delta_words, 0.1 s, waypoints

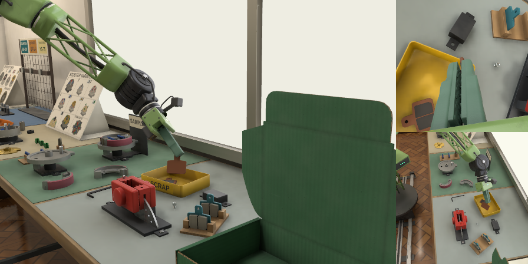R -49 296 1048, 55 71 -45, -18 -42 -89, 3. Base. Camera 395, 0 21 98, 100 2 0

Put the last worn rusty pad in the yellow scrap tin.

R right 13 down 11 away 21 tipnear 3 ccw 5 tipleft 1 close 3 B500500500
